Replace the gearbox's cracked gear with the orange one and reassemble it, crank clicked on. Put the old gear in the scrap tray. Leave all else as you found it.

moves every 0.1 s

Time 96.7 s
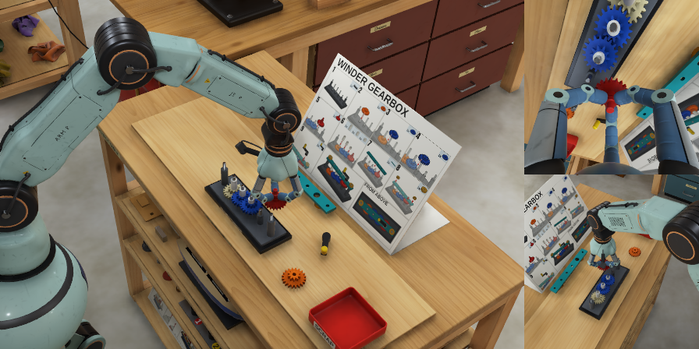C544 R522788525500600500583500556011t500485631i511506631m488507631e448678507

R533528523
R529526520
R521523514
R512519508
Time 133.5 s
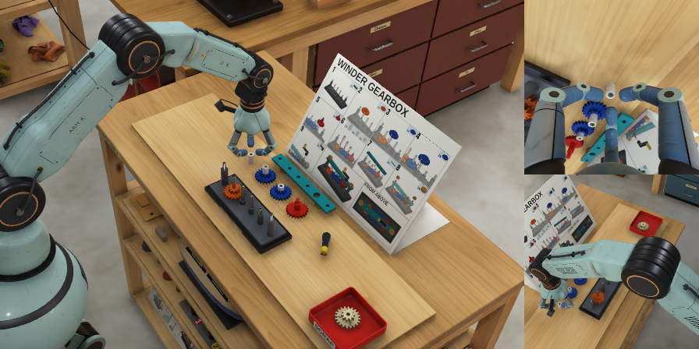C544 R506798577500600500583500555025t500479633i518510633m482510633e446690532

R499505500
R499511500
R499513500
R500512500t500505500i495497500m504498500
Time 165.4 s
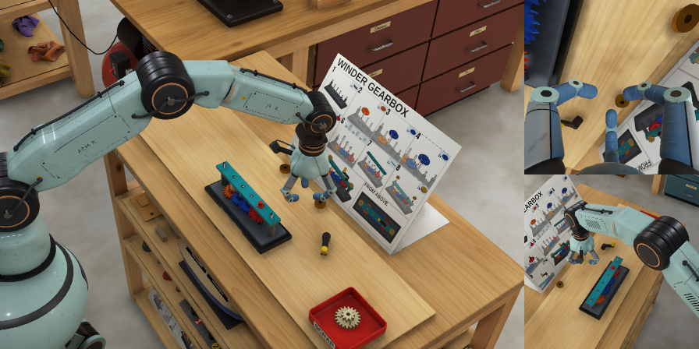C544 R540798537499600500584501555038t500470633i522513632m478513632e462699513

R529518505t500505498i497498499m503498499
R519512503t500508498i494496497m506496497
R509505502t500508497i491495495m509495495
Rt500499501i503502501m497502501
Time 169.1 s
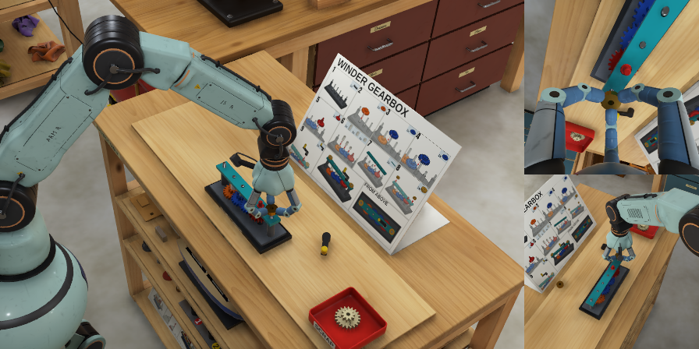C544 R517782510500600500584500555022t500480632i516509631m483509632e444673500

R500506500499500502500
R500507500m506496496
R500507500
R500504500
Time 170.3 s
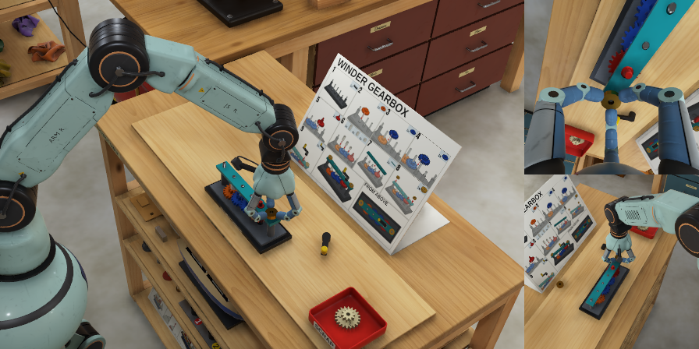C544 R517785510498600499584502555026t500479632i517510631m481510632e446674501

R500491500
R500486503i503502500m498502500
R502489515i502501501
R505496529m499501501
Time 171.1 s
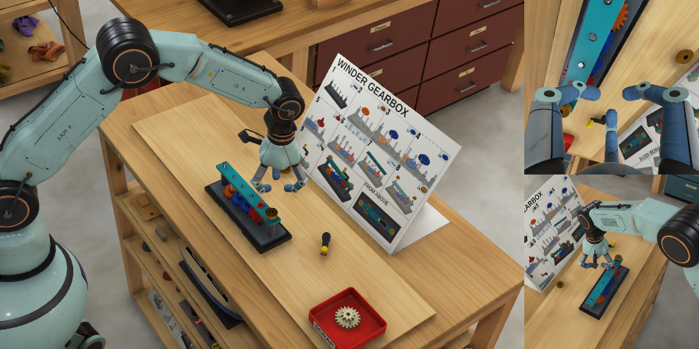C544 R521785534499600499584502555035t500475632i522512632m478513633e449680511

R509516558501499499500
R509516557
R509516554501500499500
R508516548
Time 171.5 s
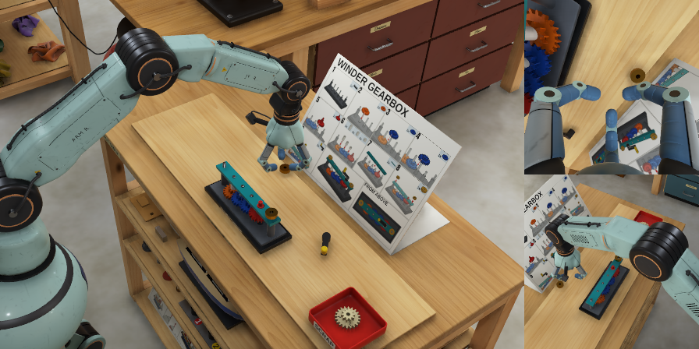C544 R525792559499600499583501555035t500475632i522512632m478513633e454694524

R505517533501500499500
R503519519
R501518507
R500516502
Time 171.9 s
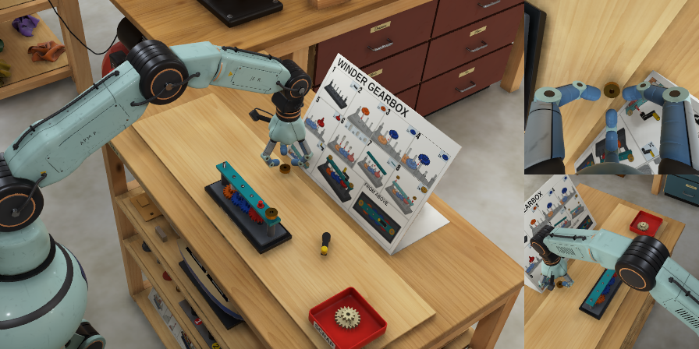C544 R527799569500600499583501555035t500475632i522512632m478513633e457704529

R500510500
hold
hold
hold
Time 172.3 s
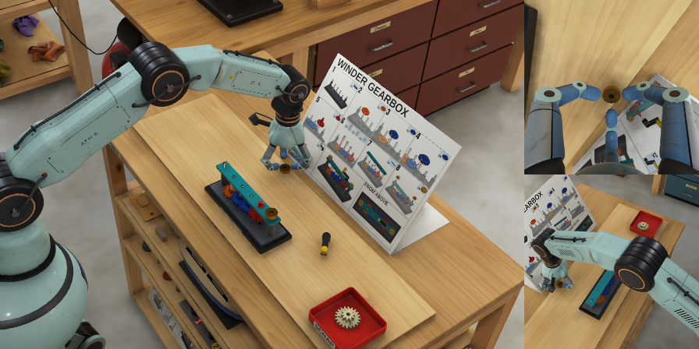C544 R527802569500600500583500555035t500475632i522512632m478513633e458704529

R501503500
R501507500
R500509500
R500508500t500505501i496498501m505497500
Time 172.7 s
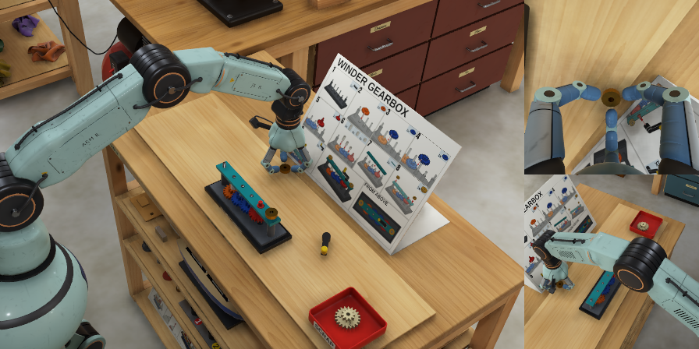C544 R527805569500600500583500555034t500475632i522512632m478513633e458706530

R500506500
Rt500505500i496497500
Rt500499499i499499499m501500499
Rt500501499i496498498m504498498
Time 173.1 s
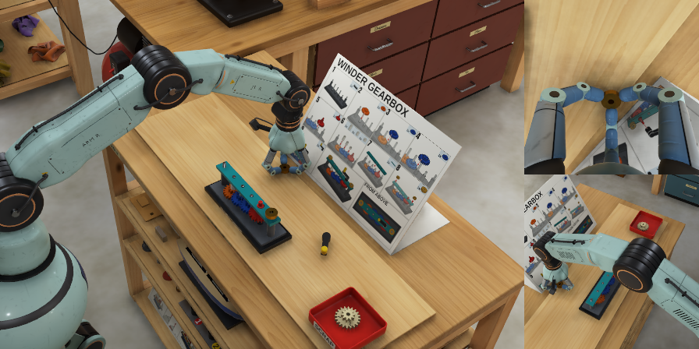C544 R527806569500600500583500555026t500479632i518510633m482510633e458707530

Rt500503498i494497496m506496496
R500499500i496498497m505497497
R500492500i496498497
R500484500t500504498i495497498m505497497
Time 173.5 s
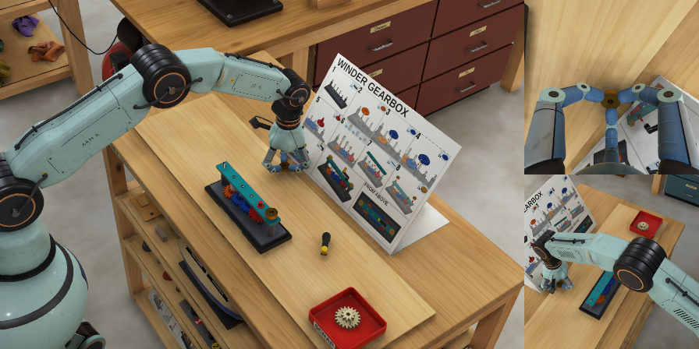C544 R527804569500600500583500555023t500480632i516509631m484509632e458706530

R500478500i495497497m506497496
R499476499500497500500
R493479496500482500500
R487483494500465500500t500504497i494497496m507496496
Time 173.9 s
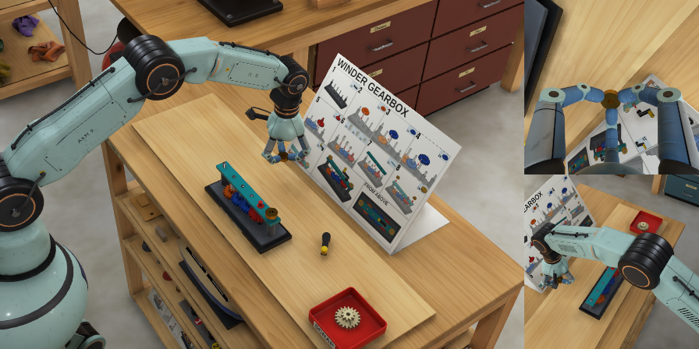C544 R525794568500600500571500570022t500480632i516509631m484509631e455700528

R480486491500455500500t500505497
R476487488500452500500t500506497i492496496m508495495
R475488488500449501500i492495495m509495494
R476490488500448501500
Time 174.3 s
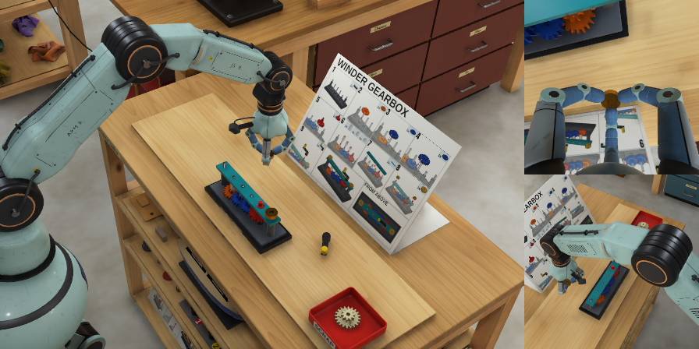C544 R516789564501600500514500599022t500480631i516509631m484509632e448687525

R477491488500448500500
R477490489500447500500
R477490489500447501500
R477490488500447501500
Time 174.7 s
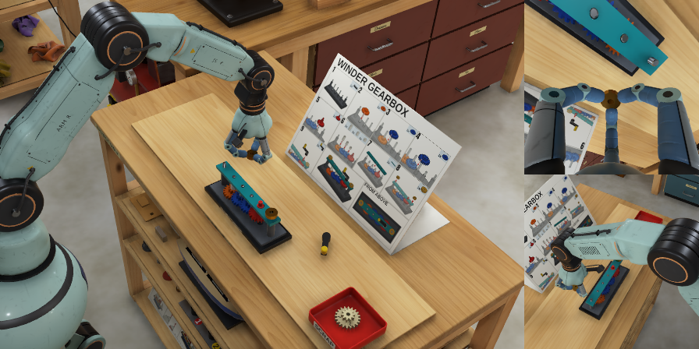C544 R506785559500600500438500579022t500480631i516509631m484509631e441678521

R477490488500447500500
R476491489500448500500
R476492489500448500500
R477493488499451500500
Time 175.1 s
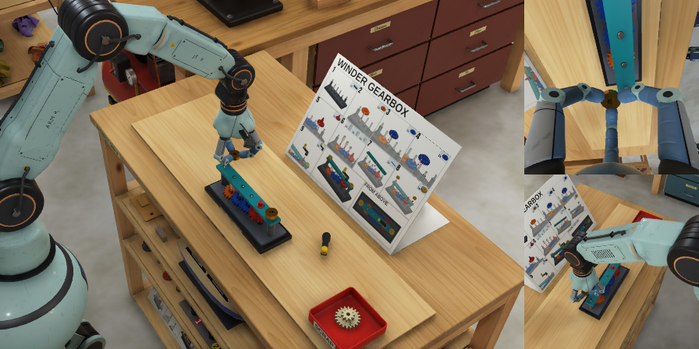C544 R495781554501600501401501511022t500480631i516509631m484509631e433670517

R482498491499460500500
R489503495500471501500
R496504498500485501500
hold
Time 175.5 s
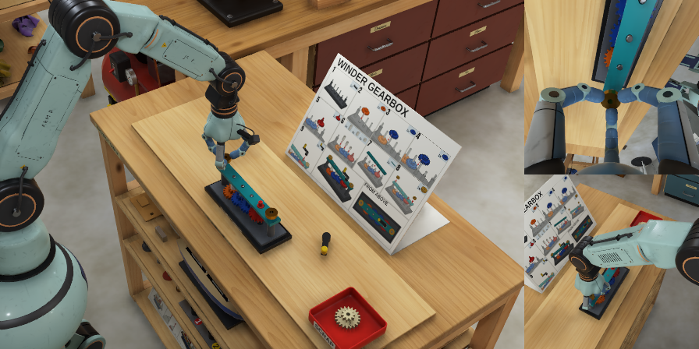C544 R490782551500600500406500467022t500480631i516509631m484509631e430667515

hold
hold
R498503500500500496500
R497506500501500493500
R497507500501500495500
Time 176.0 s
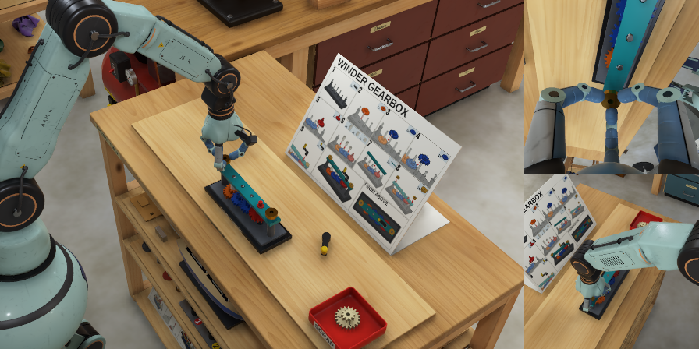C544 R489783551506600500406505467022t500480631i516509631m484509631e428666515

R499508500500504499500
R501506500500523504500
R503502500501544506500
R502500499501553504500
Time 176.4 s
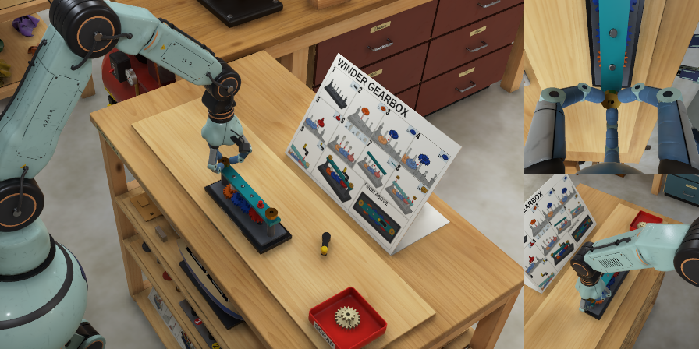C544 R489785551502600500400502500022t500481631i516509631m484510632e430668516

R501500499500555502500
R501500500500555501500
R501500500500555500500
R500500499500556500500
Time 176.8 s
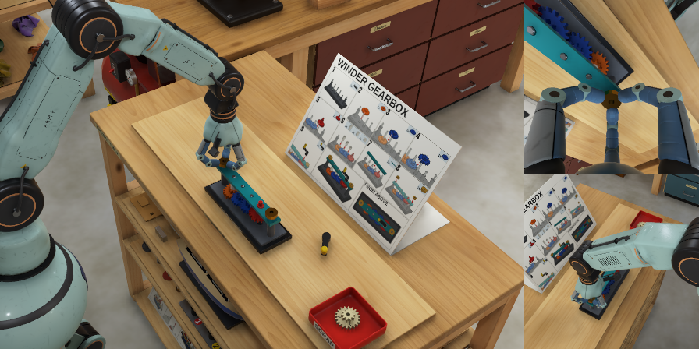C544 R489785551501600500433500574022t500481631i516509632m484511632e431668516

R500500500500556500500
R500500500500555501500i491496495m509493494
R500500500500555501500
R500500500500555500500
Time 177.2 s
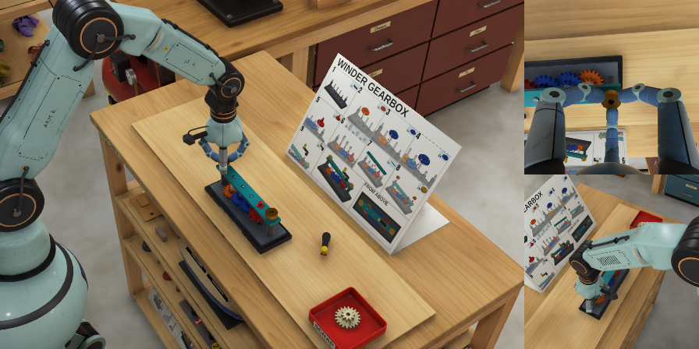C544 R489785552500600500510500599022t500481631i516509632m484510632e431668516

R500500500499555500500
R500501500500555500500
R500501500500555500500
R500501500500555500500
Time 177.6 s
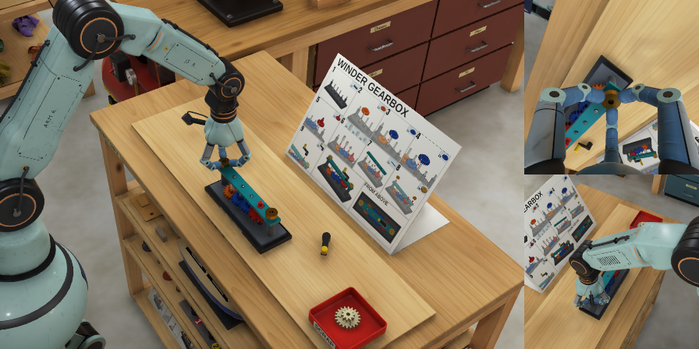C544 R489785552500600500581500558022t500481631i516510632m484510632e431668516

R500501501500555500500
R500501501500555500500
R500501501499554500500
R500501501499555500500
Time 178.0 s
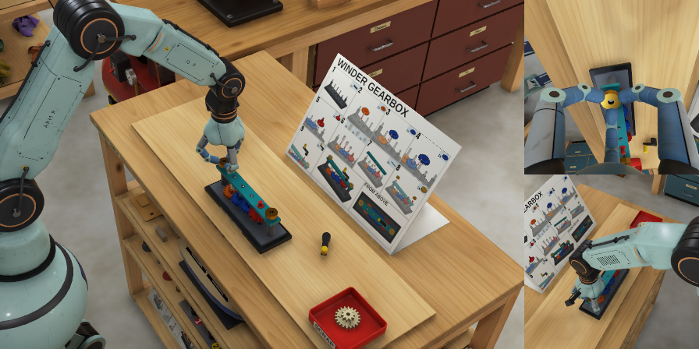C544 R490785551500600500598500479022t500481631i516510631m484510632e431669516

R501501501500555499500
R501501500500555499500
R501500500500554500500
R501500501500554500500
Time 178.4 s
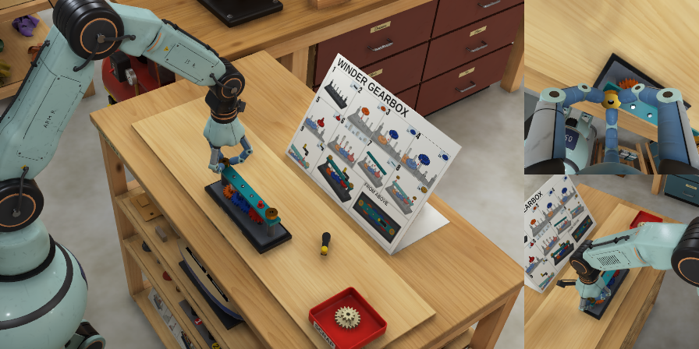C544 R490785551500600500550500413022t500481631i516510631m484510632e431668516

R501500501499555500500m510494493
R501500500499555500500
R501500500499555500500
R501500500500555499500
